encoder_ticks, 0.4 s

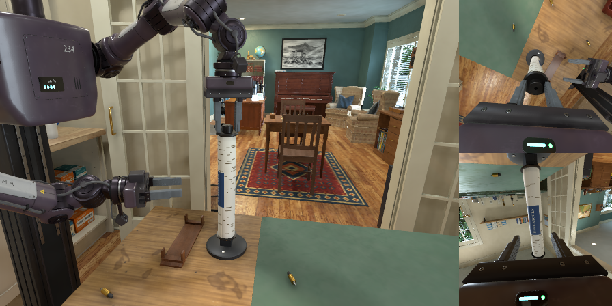R joints 52 38 -118 104 64 -18 47, 500 -11 197, 85 52 -1, -52 85 0, 65. L joints 118 -2 -129 53 -75 46 -97, 612 58 350, 0 0 -100, -84 -54 1, 37. Torso joints 861. Base. Camera 842 -543 473, -34 90 -29, 94 35 1
2634,2482,707,3230,2774,1838,2587,65,3388,2026,580,2650,1190,2568,949,37,861,0,0,2048

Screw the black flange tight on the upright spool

2634,2481,707,3227,2774,1839,2587,65,3388,2021,574,2647,1191,2574,1525,37,862,0,0,2048
